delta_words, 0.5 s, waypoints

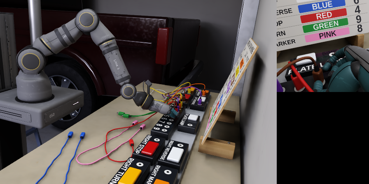R 170 384 952, 65 59 48, 61 -4 -79, 13, tips 14 22 91, 14 58 91, 5 36 62. Base. Camera 432, 2 29 96, 100 -6 0

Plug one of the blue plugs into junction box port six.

R left 60 up 66 near 45 tipaway 0 close 1t501501500i500499500m500500500 B500500500
